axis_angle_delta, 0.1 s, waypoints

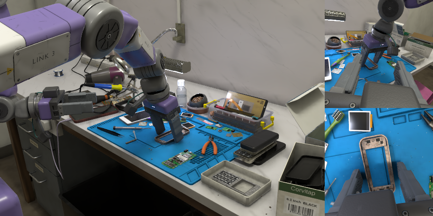R 633 28 20, 26 1 -97, 0 -100 -1, 64. L 462 144 136, 77 -64 0, -64 -77 0, 60. Camera 28 -642 463, 61 70 -37, 74 -67 -5

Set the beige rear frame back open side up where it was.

right position: -0.4 -0.2 2.9; rotation: -0.61 0.46 0.64 0.2
left position: 0.0 0.0 0.0; rotation: 0.71 -0.55 0.45 0.1
